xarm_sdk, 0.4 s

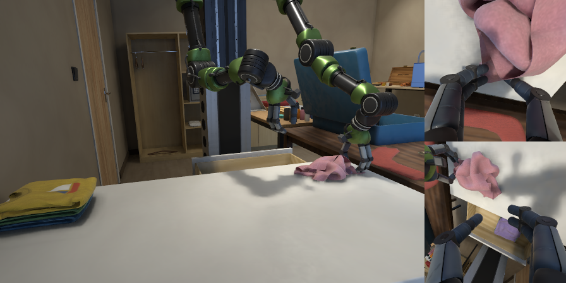R 479 -16 984, -9 33 -94, 24 -91 -34, 44, tips 0 -31 145, 12 30 147, -12 30 146. L 533 224 818, 0 1 -100, -100 -5 0, 24, tips 0 21 145, 12 -19 146, -12 -20 147. Base. Camera 1226 -517 1149, -92 30 -24, 32 95 -4
right.set_servo_cartesian([479.1, -16.3, 983.6, -159.9, -0.1, 14.9])
right.set_gripper_position(294)
right.move_thumb(0.0, -31.0, 145.4)
right.move_index(11.5, 29.7, 146.7)
right.move_middle(-11.5, 29.5, 146.3)
left.set_servo_cartesian([532.7, 224.4, 817.6, -179.9, 0.3, -86.9])
left.set_gripper_position(159)
left.move_thumb(0.0, 21.0, 144.9)
left.move_index(11.5, -19.5, 145.8)
left.move_middle(-11.5, -19.9, 146.9)
base.move(0.0, 0.0, 0.0)

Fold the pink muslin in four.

right.set_servo_cartesian([479.1, -16.2, 983.7, -159.9, -0.1, 14.9])
right.move_thumb(0.0, -30.6, 145.3)
right.move_middle(-11.5, 29.7, 146.2)
left.set_servo_cartesian([527.5, 224.5, 815.1, -180.0, 0.4, -86.9])
left.set_gripper_position(68)
left.move_thumb(0.0, 13.6, 145.6)
left.move_index(11.5, -13.0, 146.7)
left.move_middle(-11.5, -10.3, 147.1)
base.move(-0.1, -0.1, 0.0)
